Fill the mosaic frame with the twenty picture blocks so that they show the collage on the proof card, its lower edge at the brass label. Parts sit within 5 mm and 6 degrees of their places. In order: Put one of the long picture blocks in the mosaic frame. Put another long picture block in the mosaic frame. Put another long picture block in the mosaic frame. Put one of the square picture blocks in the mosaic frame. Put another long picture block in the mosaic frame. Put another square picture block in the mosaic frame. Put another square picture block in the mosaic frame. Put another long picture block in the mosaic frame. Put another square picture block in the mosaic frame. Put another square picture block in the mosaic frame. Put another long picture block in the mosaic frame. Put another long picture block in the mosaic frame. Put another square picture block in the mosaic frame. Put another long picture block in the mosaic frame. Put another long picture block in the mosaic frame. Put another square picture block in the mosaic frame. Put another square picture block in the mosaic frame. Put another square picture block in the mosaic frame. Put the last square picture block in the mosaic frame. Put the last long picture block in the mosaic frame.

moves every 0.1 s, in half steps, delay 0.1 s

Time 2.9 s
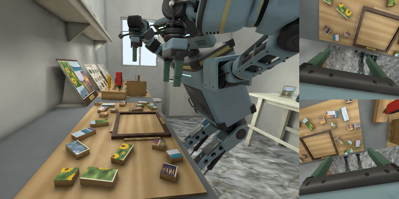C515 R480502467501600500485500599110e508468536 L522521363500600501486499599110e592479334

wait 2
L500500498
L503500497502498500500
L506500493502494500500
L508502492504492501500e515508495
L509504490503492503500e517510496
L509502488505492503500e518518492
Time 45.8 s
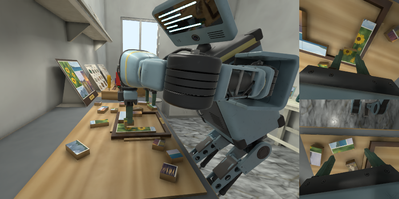C515 R507565458501600499540499408091e506501533 L485564383500600500521500402038e523512314

R499502520 L508504518
R500502510 L502502509500504500500
R499500504500498498500
R500500500 L500500500
R500500498500500500500
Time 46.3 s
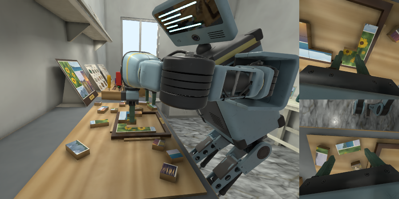C515 R507566462501600499542499409091e510503539 L487564387500600501514501401038e521513317

hold
hold
R509512504 L502506499
R517524506 L504512499
R517530506 L502516499
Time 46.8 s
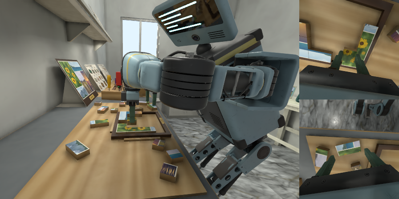C515 R508567462501600499541499409091e510503539 L487565387500600501514501401038e521513317

R513528505 L500518500
R508522502 L500520500
R502514500500500500482 L500520500e500502498
R500506500 L497512495
R500502500 L494504492
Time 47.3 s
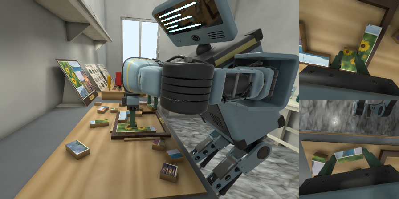C515 R511573463501600499541499409079e510507540 L488570386500600501514501401038e521515316

L496502493
R500500500500500500492
hold
hold
L500502500500500500510
L500502500500500500506
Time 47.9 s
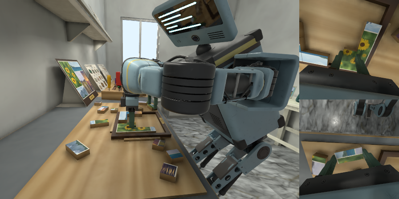C515 R511573463501600499541499409078e510507540 L487570386500600501514501401039e522515316

L500502498
hold
hold
hold
R498490500 L500490500
R499476498 L502478499500498500507
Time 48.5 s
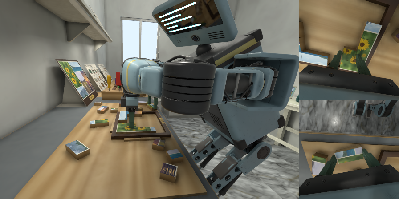C515 R511573463501600499541499409078e510507540 L487570385500600501514501401044e522515316

R499466496500498500500e501474494 L511468486500486500500
R496464489500494500500 L525468471500468500500
R485468468500482500500 L543476447500444500500
R474476443502470500500 L561488426500424498500
R462484415502456500500 L569496416500414498500e576492419
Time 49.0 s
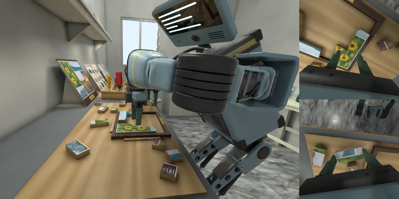C515 R508565458500600499550499413078e508502537 L494563377500600500544501410051e527512309

R455490395500444500500 L569498416500412500500
R451494386498438500500 L569500416500412500500
R451496386498438500500e459500388 L569504418500412498500
R449498385500438502500e468498384 L571508416500410498500
R449500385500438502500 L569508418500414498500
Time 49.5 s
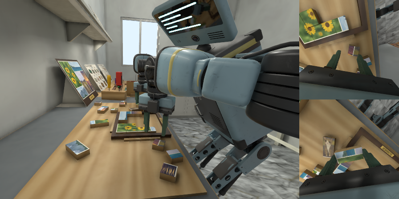C515 R496562430502600500587499450078e495500510 L513563355500600501596501470051e550512289

R449504385498438501500 L560508430500426498500
R450508390498440501500 L548510445499440498500
R456508406500448502500 L531508462498458500500
R464508424500458502500 L520506474498474500500
R474506447500470502500 L511502486500486500500
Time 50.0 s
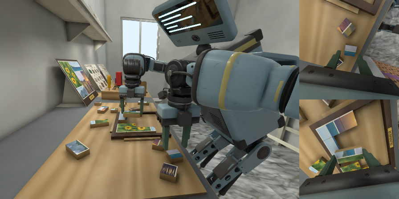C515 R484564401501600500600499501078e491504480 L525566339500600500596500526051e574514280

R483504467500482502500 L505502495
R490502483498490500500 L502500499500498498500
R494502492 L500500500
R497502497
R500500500500500502500
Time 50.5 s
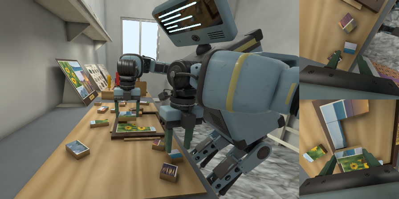C515 R481565395502600500599499514078e492506471 L527566338501600501595499531051e577514279

hold
hold
hold
R500504500490500498500 L498512510
R500508498480500497500 L494524517500500502500
